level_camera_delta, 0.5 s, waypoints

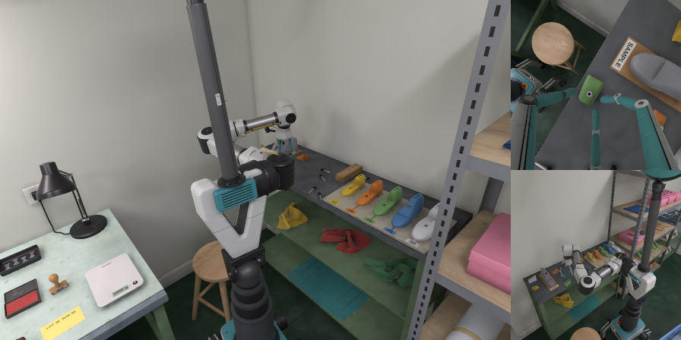R 65 770 1421, -10 99 8, 77 2 64, 44, tips 0 -50 200, 15 9 199, -16 9 200. Base. Camera 813, -4 49 87, 100 9 0

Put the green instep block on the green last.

R500539499500500500499t500500500i500500500m500500500 B500500500
